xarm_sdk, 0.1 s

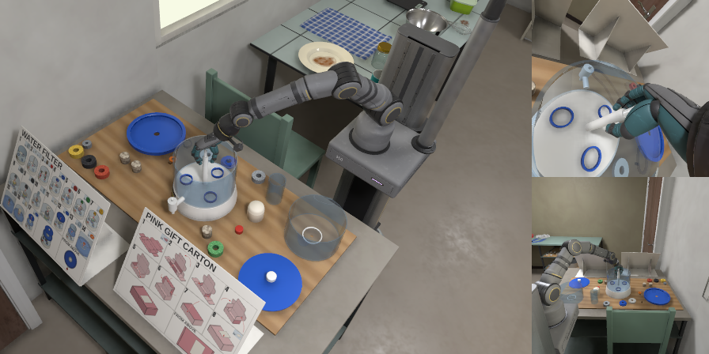R 543 -339 188, -2 2 -100, 68 -73 -3, 25, tips 12 21 105, 20 58 106, 6 58 105. Base. Camera 1314 358 1317, -57 -34 -75, -62 78 11
arm.set_servo_cartesian([543.4, -338.9, 187.9, -178.3, 0.0, 43.3])
arm.set_gripper_position(261)
arm.move_thumb(12.3, 20.6, 104.9)
arm.move_index(20.3, 58.0, 105.6)
arm.move_middle(5.5, 57.8, 105.2)
base.move(0.0, 0.0, 0.0)

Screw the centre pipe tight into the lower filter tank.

arm.set_servo_cartesian([545.7, -339.6, 193.8, -179.6, -0.1, 76.7])
arm.set_gripper_position(266)
arm.move_thumb(12.5, 20.7, 104.9)
arm.move_index(20.3, 58.1, 105.6)
arm.move_middle(5.5, 57.6, 105.2)
base.move(-0.1, 0.1, 0.0)
